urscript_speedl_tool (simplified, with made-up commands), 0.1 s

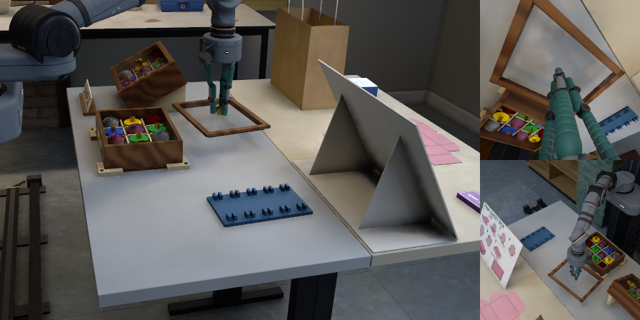R -25 557 1514, 0 100 1, 97 0 26, 21. Base. Camera 1435, 2 42 91, 100 -5 0

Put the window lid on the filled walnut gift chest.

speedl(in_tool([-0.020, -0.070, -0.118, 0.00, 0.00, 0.00]), a=5)
rq_move(255)
set_base([0.000, 0.000, 0.00])
